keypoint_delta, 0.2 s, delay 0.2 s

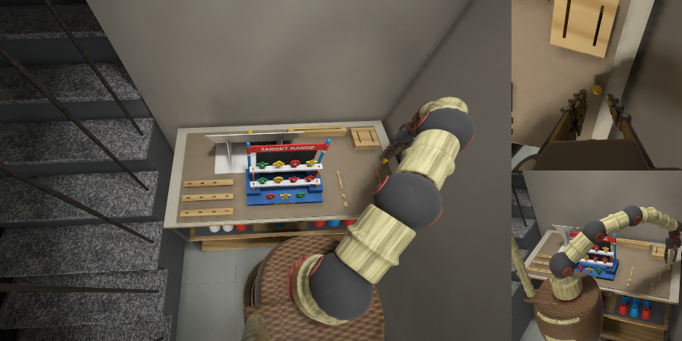R 668 931 609, 0 100 0, 94 0 33, 42. Base. Camera 1036, 0 88 48, 100 0 0

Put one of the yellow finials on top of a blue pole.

R500533500 B500500500
